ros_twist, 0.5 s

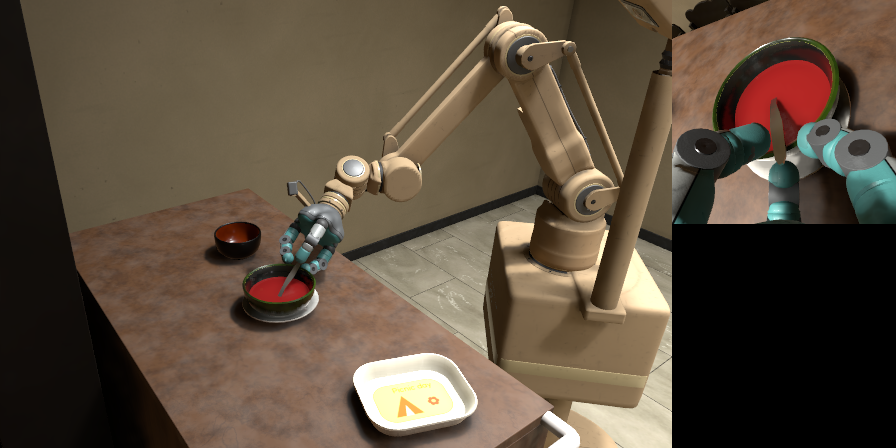R 593 337 989, 32 84 -44, 36 -54 -76, 23, tips 0 -22 119, 19 11 120, -19 11 120. Camera 391 1279 1570, 13 -88 -46, -99 -15 3

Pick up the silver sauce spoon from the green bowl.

twist: {linear: {x: 0.000, y: 0.000, z: 0.000}, angular: {x: 0.00, y: 0.00, z: 0.00}}
gripper: {position: 0.013}
thumb: {thumb_x: 0.000, thumb_y: 0.009, thumb_z: -0.001}
index: {index_x: -0.013, index_y: -0.007, index_z: 0.003}
middle: {middle_x: 0.012, middle_y: -0.006, middle_z: 0.004}
